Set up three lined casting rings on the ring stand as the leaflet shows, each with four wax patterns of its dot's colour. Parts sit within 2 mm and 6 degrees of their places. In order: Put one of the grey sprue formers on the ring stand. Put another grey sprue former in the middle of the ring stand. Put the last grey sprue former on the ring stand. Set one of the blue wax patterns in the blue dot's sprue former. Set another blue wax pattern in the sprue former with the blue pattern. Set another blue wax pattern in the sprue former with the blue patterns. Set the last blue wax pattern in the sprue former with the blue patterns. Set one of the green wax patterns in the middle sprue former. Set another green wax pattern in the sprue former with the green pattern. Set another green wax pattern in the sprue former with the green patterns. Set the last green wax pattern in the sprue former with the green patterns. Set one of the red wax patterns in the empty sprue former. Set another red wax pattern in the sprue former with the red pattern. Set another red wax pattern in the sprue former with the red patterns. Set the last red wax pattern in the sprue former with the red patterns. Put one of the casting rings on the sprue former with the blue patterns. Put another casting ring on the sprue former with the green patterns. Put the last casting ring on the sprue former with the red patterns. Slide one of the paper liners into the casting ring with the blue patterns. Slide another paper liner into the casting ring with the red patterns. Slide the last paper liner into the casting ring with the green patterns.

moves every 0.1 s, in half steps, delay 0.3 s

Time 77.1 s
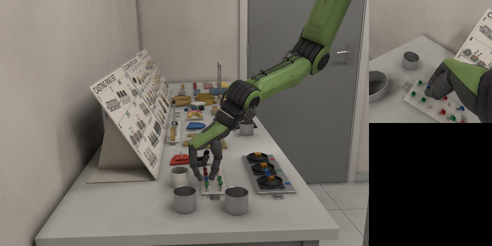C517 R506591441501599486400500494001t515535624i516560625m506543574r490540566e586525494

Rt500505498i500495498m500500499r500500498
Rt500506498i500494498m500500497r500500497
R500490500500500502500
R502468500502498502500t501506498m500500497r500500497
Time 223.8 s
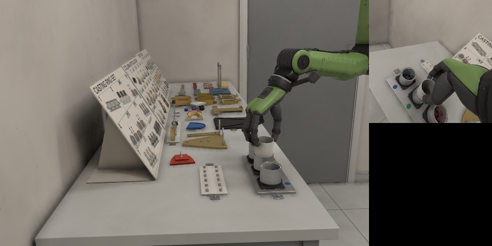C517 R546574457503600494406501465042t515517624i524574626m506574625r490542557e633530501

R499504504
hold
R500500500
hold
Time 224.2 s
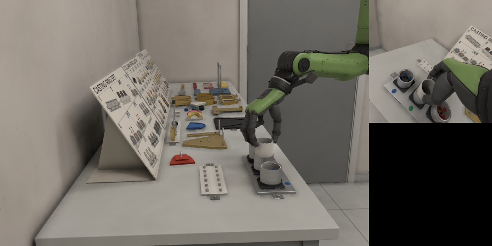C517 R546575458503599488403500475042t515517624i524574626m506574625r490542557e634530503

R500502500
R500514500
R500526500
R500530500
R500526500
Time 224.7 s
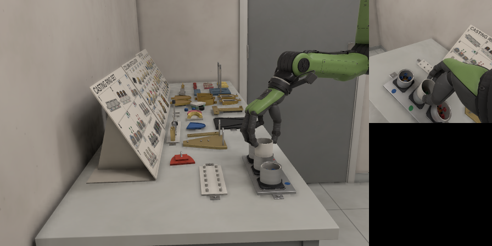C517 R546576458503599488403500475042t515517624i524574626m506574625r490542557e633530503

R500514500
hold
hold
hold
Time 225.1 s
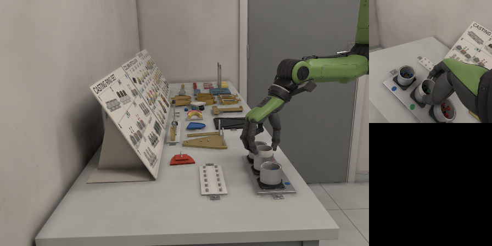C517 R546582458503599488403500475042t515517624i524574626m506574625r490542557e633530503

Rt501505500m500498500
Rt500502500i500499500m500499500
Rt500499500i500501500m500501500
Rt500498500i500503500m500502500
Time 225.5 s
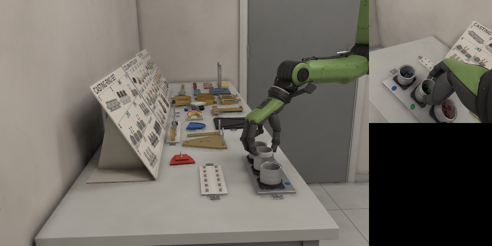C517 R546582458503599488403500475042t515517624i524574626m506574625r490542557e633530503

Rt500497500i500504500m500504500
Rt500496500i500505500m500505500
Rt500495500i500507500m500507500r500499504
Rr500499505
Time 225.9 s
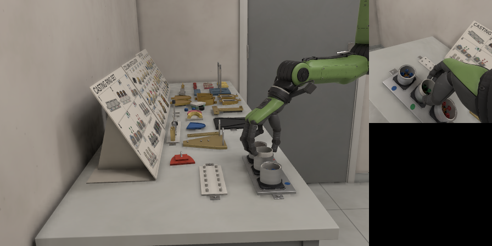C517 R546582458503599488403500475046t515515624i524576626m506576625r490542557e633530503

Rr500498506
Rr500499505
R502496500
R507474503
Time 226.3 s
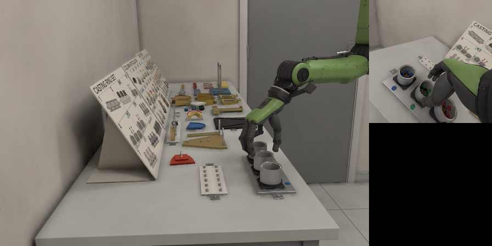C517 R546582458503599488403500475057t515511624i524583626m506582625r490541560e633530503

R513448506r500500501
R520422508
R522408510
R520416508500500500500
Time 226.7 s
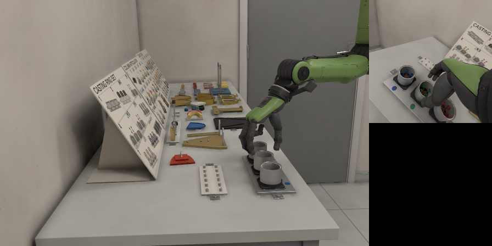C517 R546580458503599488403500475058t515510624i524584626m506583625r490540565e634530503

R515440505
R509468502
hold
hold
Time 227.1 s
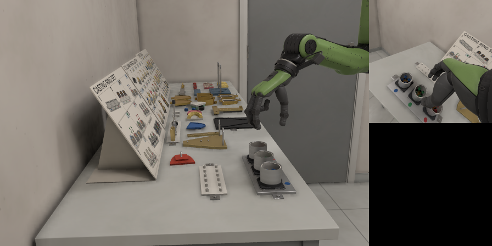C517 R551561461503599488403499475059t515510624i524584626m506583625r490540566e637530505

hold
hold
hold
hold
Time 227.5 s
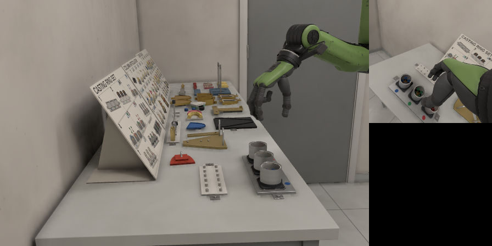C517 R551558461503599488403500475059t515510624i524584626m506583625r490540566e637530505

hold
hold
hold
hold
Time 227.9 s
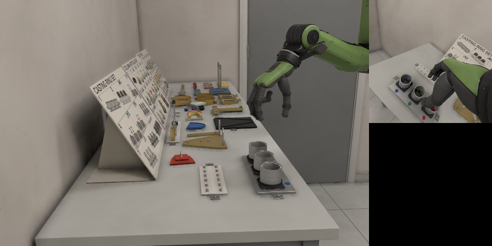C517 R551558461503599488403500475059t515510624i524584626m506583625r490540566e637530505

hold
hold
hold
hold
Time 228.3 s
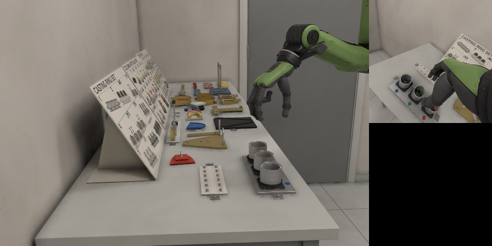C517 R551558461503599488403500475059t515510624i524584626m506583625r490540566e637530505

done
